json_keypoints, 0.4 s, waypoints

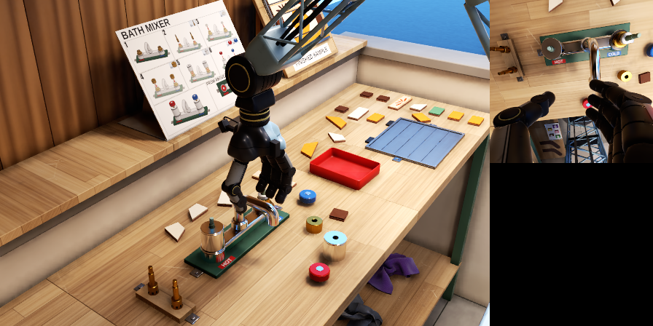R 663 3 196, -1 -1 -100, -21 -98 1, 60, tips 0 -42 176, 30 40 178, 0 41 178, -30 40 178. Camera 111 793 820, 52 -70 -49, -81 -59 -2
{"arm": {"points": [664.4, 4.1, 315.7, 671.9, 42.4, 195.4, 655.0, -35.5, 196.0], "thumb": [0.0, -42.3, 176.2], "index": [30.3, 40.5, 178.0], "middle": [0.0, 40.8, 178.2], "ring": [-30.3, 40.4, 178.0]}}

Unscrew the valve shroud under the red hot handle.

{"arm": {"points": [727.3, 26.5, 296.3, 760.7, 49.3, 176.5, 694.5, 4.2, 176.2], "thumb": [0.0, -42.2, 176.2], "index": [30.3, 40.8, 178.0], "middle": [0.0, 40.3, 178.4], "ring": [-30.3, 40.1, 178.1]}}
